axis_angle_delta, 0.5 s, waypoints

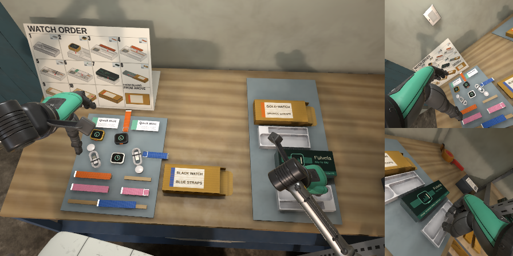R 441 -436 114, 0 0 -100, 29 -96 0, 6, tips 15 30 124, 16 59 125, 6 44 74, -10 40 66, -21 39 60. L 478 124 341, 0 0 -100, -100 0 0, 96, tips 15 12 123, 21 -106 124, 4 -106 125, -13 -107 122, -28 -104 102. Base. Camera 186 -154 907, 47 4 -88, 6 -100 -2

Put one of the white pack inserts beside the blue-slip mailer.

right position: -0.2 -7.7 -3.1; rotation: -0.04 -0.01 -1.00 14.2; gripper: 0.4; thumb: 0.0 0.3 0.1; index: 0.0 0.1 0.0; middle: 0.0 0.0 0.0; ring: 0.0 0.1 0.0; little: -0.1 0.0 0.0
left position: 0.0 0.0 0.0
base: 0.0 0.0 0.0
